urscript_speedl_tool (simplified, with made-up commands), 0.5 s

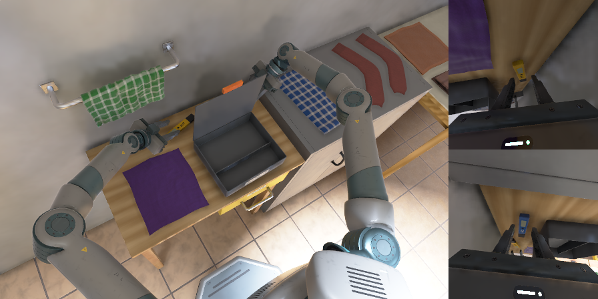R 171 1003 754, -58 75 -33, 49 0 -87, 46. L -114 1004 604, 47 61 64, -73 -13 67, 46. Base. Camera 1054, 8 89 46, 100 -9 0

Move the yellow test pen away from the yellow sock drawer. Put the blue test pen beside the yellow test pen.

right: speedl(in_tool([-0.001, 0.001, 0.001, 0.00, 0.00, 0.00]), a=5)
right: rq_move(163)
left: speedl(in_tool([0.000, -0.001, -0.001, 0.00, 0.00, 0.00]), a=5)
left: rq_move(163)
set_base([0.000, 0.000, 0.000])
